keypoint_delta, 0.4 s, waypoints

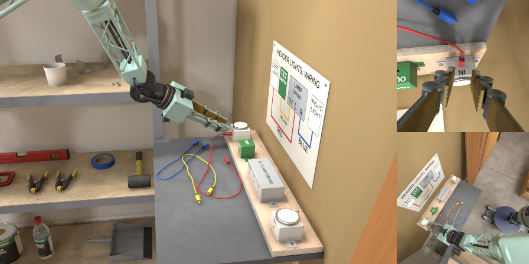R 85 601 1237, 80 54 25, -13 -26 96, 32. Camera 689, 0 46 89, 100 0 0

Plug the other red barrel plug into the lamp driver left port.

R503476449491501546464506540
